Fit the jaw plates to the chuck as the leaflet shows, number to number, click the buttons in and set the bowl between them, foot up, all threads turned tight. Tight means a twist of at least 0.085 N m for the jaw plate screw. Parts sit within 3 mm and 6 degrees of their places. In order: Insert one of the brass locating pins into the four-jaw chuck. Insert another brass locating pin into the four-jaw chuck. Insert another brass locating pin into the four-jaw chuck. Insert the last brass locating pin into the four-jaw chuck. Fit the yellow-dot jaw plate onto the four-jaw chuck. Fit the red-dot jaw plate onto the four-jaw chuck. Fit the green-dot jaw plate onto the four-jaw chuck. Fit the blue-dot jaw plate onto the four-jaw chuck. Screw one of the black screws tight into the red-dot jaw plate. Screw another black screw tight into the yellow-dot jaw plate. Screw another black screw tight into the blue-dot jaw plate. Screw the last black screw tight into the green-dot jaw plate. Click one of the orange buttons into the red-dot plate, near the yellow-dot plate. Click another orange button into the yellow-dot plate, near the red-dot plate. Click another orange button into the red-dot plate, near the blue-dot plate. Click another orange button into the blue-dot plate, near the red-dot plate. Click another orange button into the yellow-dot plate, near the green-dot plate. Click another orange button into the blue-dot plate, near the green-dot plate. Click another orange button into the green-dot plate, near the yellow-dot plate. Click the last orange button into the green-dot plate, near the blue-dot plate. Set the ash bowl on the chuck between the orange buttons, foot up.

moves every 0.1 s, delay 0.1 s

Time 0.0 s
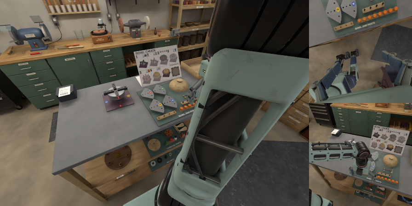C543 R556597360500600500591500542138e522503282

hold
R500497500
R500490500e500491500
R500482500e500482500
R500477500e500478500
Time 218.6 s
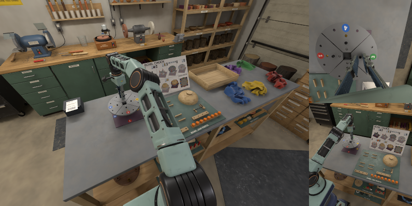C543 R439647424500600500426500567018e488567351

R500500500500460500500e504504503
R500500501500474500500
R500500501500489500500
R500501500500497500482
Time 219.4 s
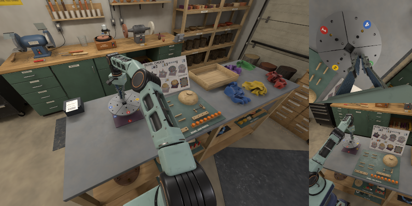C543 R439648424500600500402500521008e489569352

hold
R500500500500507500500
R500500500500518500500
R500500500500533500500
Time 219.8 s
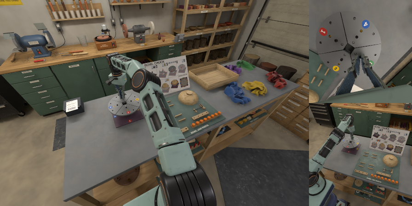C543 R439648424500600500404500528008e489569352

R500500500500547500500
R499500500500555500500
R499500500500558500500
R499500500500558500500
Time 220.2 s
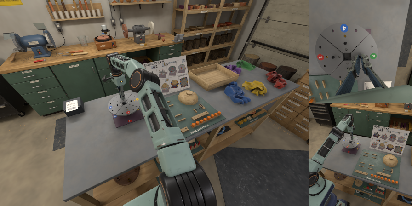C543 R440648424500600500445500584008e488568351

R499500500500559501500
R498500501500558501500
R498500501500558500500e497502499
R498500501500558500500
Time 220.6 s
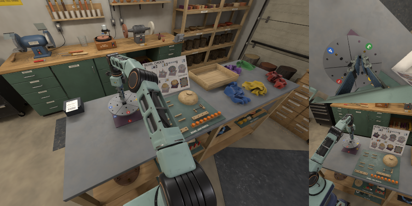C543 R440648424500600500529500596008e486566351

R498500502500559501500
R498500502501558501500
R499500502501558500500
R499500503501558500500
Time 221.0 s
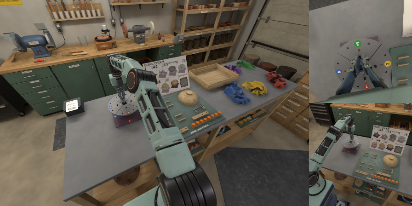C543 R439648424500600500592500538008e485566350

R499500503501558500500
R499500503501558500500
R500500503501559500500
R500500503501558500500
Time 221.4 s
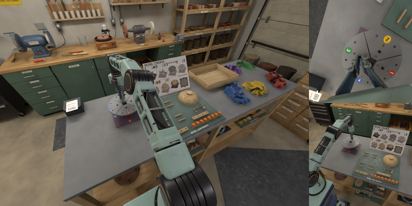C543 R439648424500600499589499454008e483565349

R501500502501558500500
R501501502501559500500
R501501502500558500500
R501501501500559500500
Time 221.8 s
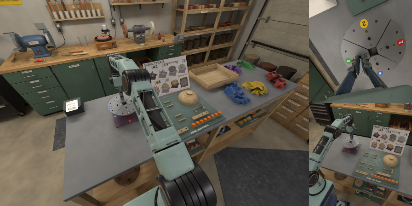C543 R439648424500600500522500402008e481564347

R501501501500559500500e499498499
R501501500500551500500
R501501500500540500500
R501501500500525500500
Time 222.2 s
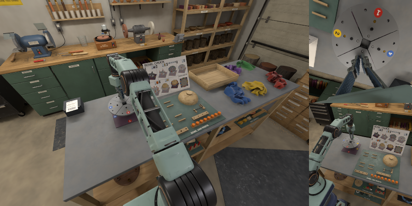C543 R439648424499600500445500416008e479564347

R501501500500511499500
hold
hold
R501501499500499500510
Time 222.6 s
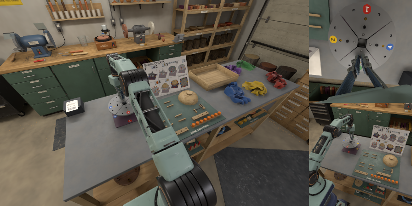C543 R439648425500600501432500426008e479564346

hold
hold
hold
R499499500499498500500
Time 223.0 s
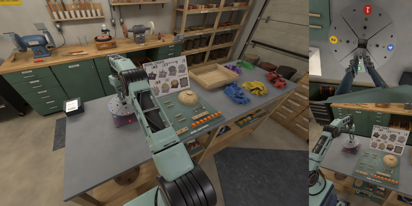C543 R440648424500600501433500426018e479564346

R499499500500488500500
R500499501500475500500
R500499500500460500500
R500500500500448500500
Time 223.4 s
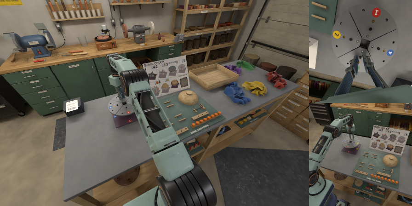C543 R439648424500600500454500411018e479564347

R500500500500443500500
R501500500500443500500
R501500500500442500500
R500500500500442500500
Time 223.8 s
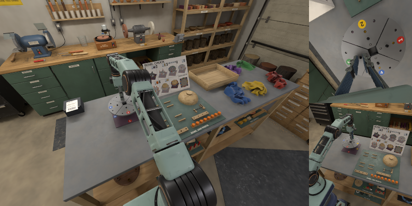C543 R439648424500600500536500407018e481565348

R500500500500441500500
R500500500500442500500
R500500500500442500500e507502502
R500500500501441500500
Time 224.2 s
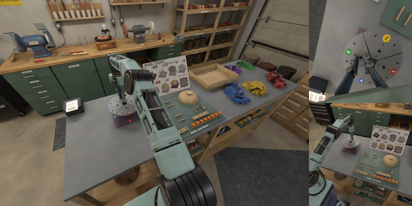C543 R439648424500600500595500468018e482565348

R500500500500442500500
R500500500500442500500
R500501500500442500500
R500500501500441500500
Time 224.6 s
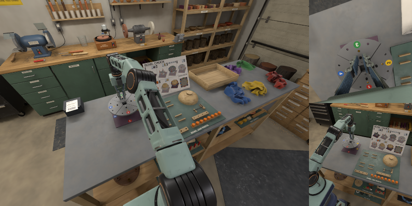C543 R439648424500600500585500552018e485566349

R500499501501441500500
R500500500501441499500
R500500499500442499500
R500500500500442500500e506506505
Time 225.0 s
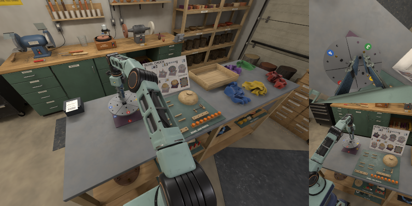C543 R439648424500600500514500599018e486566350

R501500501500442500500
R501500500500443500500
R499500500500442500500
R500500500500443500500
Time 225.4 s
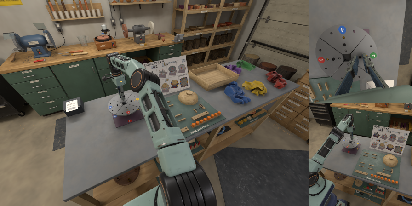C543 R439647424500600500434500575018e488568352

R500500500500453500500
R500500500501467500500
R499501500501483500500
R500501500500494500482
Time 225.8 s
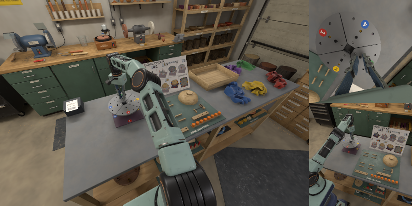C543 R439648424500600500403500523018e489569352

hold
hold
hold
hold
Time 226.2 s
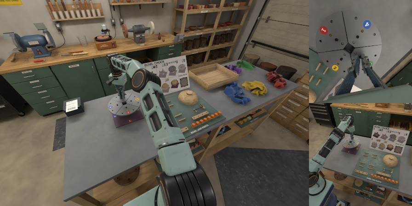C543 R439648424500600500402500521008e489569352

hold
R500500500500502500500
R500500500500512500500
R500500500500525500500
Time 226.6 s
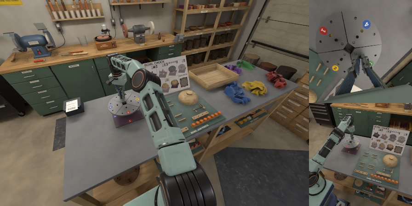C543 R439648424500600500403500524008e489569352

R500500500500540500500
R499500500500552500500
R499500500500557500500
R499500500500559500500
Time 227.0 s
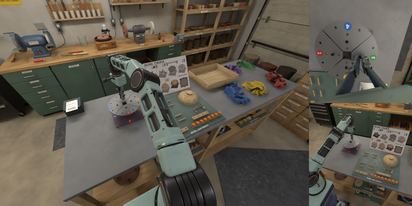C543 R439648424500600500437500577008e488568351

R499500500500559500500e498499499
R498500501500558500500
R498500501500557501500
R498500501500557501500
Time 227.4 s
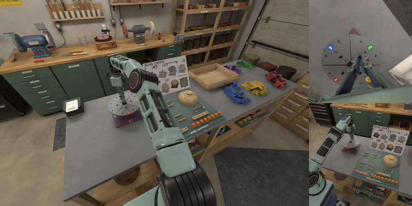C543 R440648424501600500519500598008e486567351

R498500502500559501500
R498500502501559501500
R499500502501559500500
R499500502501558500500
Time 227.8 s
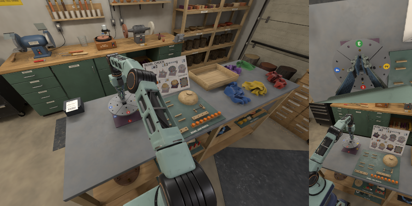C543 R439648424500600500587500548008e485566350

R499500503500558500500
R499500503501558501500
R500500503501558500500
R500501502501558500500e499498499
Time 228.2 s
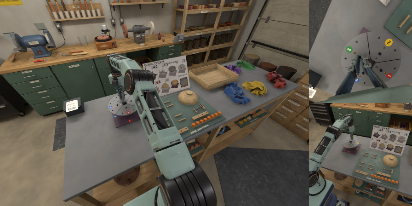C543 R439648424500600500593500464008e483565349

R500501502500559500500
R501501502500558500500
R501501502500559500500
R501501501501558500500
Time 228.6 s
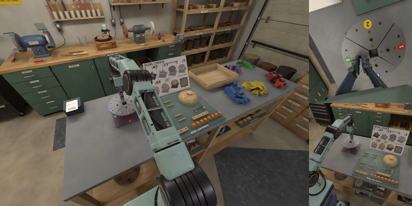C543 R439648424500600499533500406008e481565348

R501501501500559499500
R501501501500556499500
R501501500500546500500
R501501500500534500500
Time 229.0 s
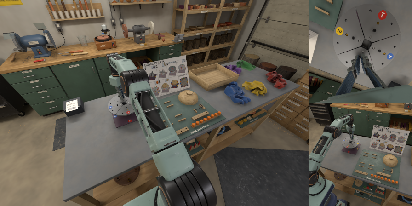C543 R439648424500600500460500408008e479565347

R501501500500518500500
R501501500500506499500
hold
hold
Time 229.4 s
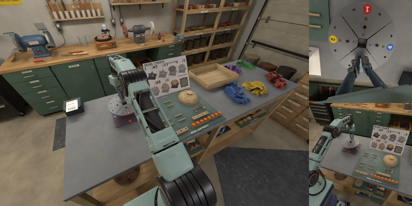C543 R439648424500600500433500426008e478564346

R501501499500500500510
hold
hold
hold
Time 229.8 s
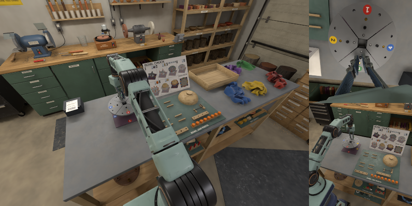C543 R439648424500600500433500426018e478564346

R499499500500498500500
R499499500500488500500
R500499500500475500500
R501499501500459500500
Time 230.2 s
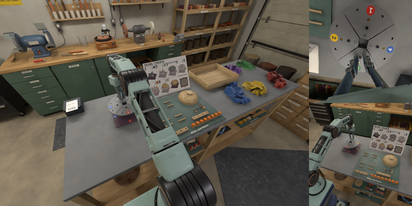C543 R439648424500600500443500418018e478564346

R500500500500448500500
R500500500500443500500
R500500500500442500500
R500500501500442500500e507503503
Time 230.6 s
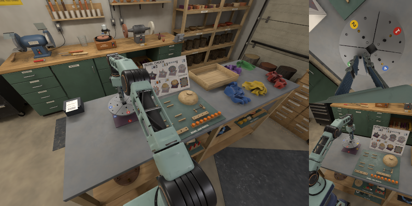C543 R439648424500600500515500401018e480564347

R500500500500441500500
R500500500500442500500
R500500500500442500500
R500500500501441500500
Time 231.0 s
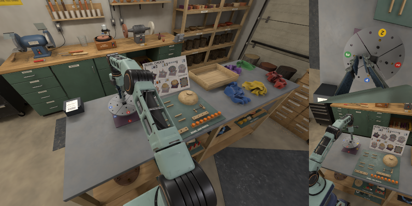C543 R439648424500600500586500449018e482565348

R500500500501442500500
R500500500500441499500
R500500500500442499500
R500501500500441500500
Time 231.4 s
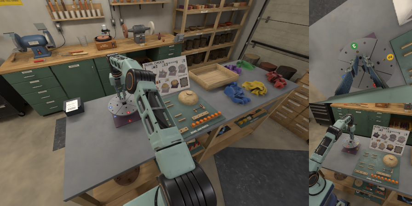C543 R439648424500600500595500532018e484566349

R500499500500441500500e507504504
R501500500500442500500
R500500501500442500500
R500500500500442499500
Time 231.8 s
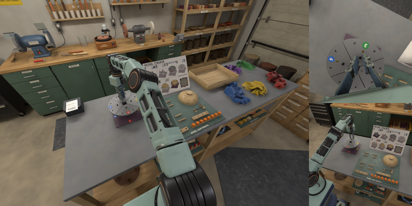C543 R439648424500600500545500589018e487567350

R500500500500442499500
R500500500500442500500
R500500500500441500500
R500500500500442500500
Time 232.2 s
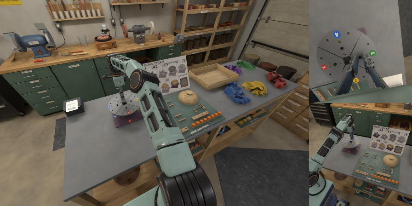C543 R439648424500600500452500588018e487568351

R500500500500444500500
R500500500500453500500
R500501500500466500500
R500501500501482500500
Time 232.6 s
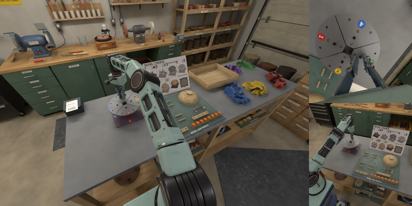C543 R439648424500600500405500531018e488569352

R500501500500494500482
hold
hold
hold
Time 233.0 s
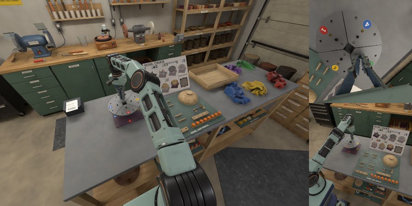C543 R439648424500600500402500521008e488569352

hold
hold
R500500500500502500500
R500500500500512500500
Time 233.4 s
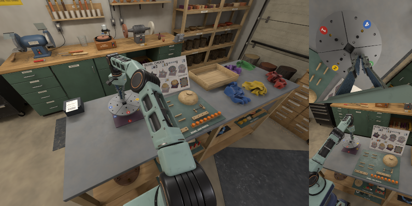C543 R439648424500600500402500522008e488569352

R500500500500525500500
R500500500500540500500e502499499
R499500500500551500500
R499500500500556501500
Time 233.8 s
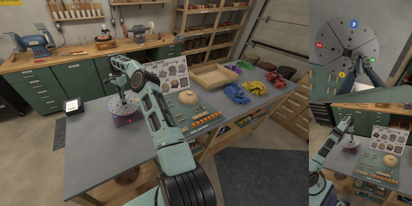C543 R439648424500600500422500563008e488569352

R499500500500558501500
R499500500500558500500
R498500501500559500500
R498500501500558500500
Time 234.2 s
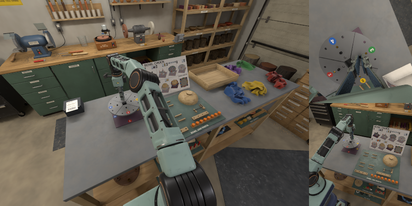C543 R440648424500600500497500600008e487567351

R498500501501559500500
R498501502501558500500
R498501502501558501500
R498501502501559501500e499498500
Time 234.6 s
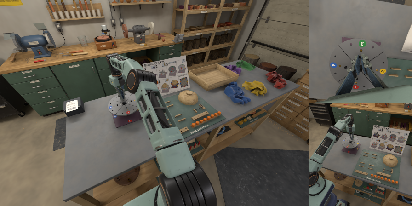C543 R439648424501600500575500566008e485567350

R499501503500558501500
R499501503500558501500
R499501503501559500500
R500501503501559500500
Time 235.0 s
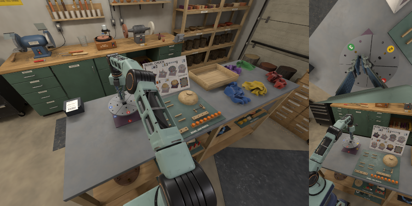C543 R439648424500600499599500485008e484566350

R500501503501558500500
R500501502500559500500
R501501502500559500500
R501501502500558500500
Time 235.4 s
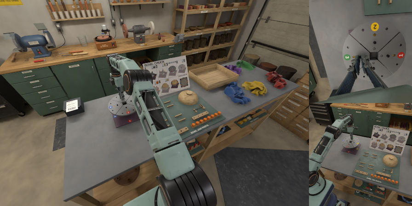C543 R439648424500600500552500415008e482565348

R501501502500558500500
R501501501500558499500
R501501501500557499500
R501501500500547499500
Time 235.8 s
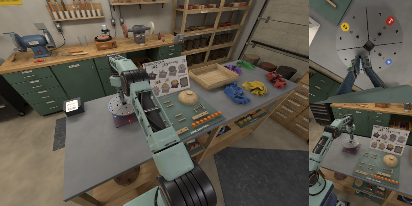C543 R439648424500600500468500405008e479565347

R501501500500533500500
R501501500500518500500
hold
hold
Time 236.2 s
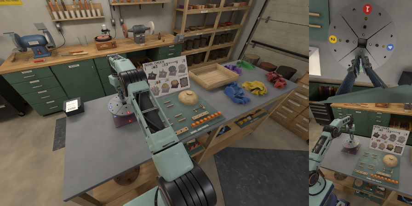C543 R439648425500600500433500426008e478564346

R501501499500500499510
hold
hold
hold
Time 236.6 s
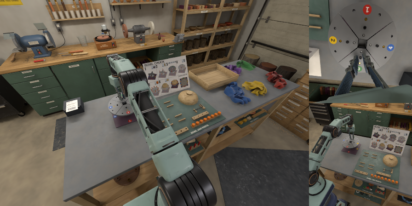C543 R440649424500600500432501426018e478564346

R499500500500497500500
R499499500500487500500
R500499501500475500500e506501503
R500499501500460500500
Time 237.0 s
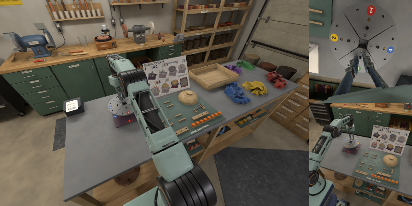C543 R439648424500600500443501418018e478564346

R501500500500448500500
R500500500500444500500
R500499500500442500500
R500500500500442500500
